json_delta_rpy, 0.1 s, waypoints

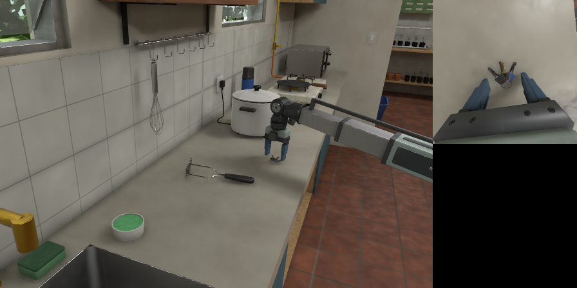R 408 -701 29, 0 -1 -100, -48 87 -1, 67. Camera 1168 438 627, -36 -85 -38, -93 38 3

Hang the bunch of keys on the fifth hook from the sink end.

{"arm": {"position": {"x": 0.0, "y": 0.0, "z": -7.3}, "rotation": {"roll": -0.5, "pitch": -0.1, "yaw": 0.0}}}
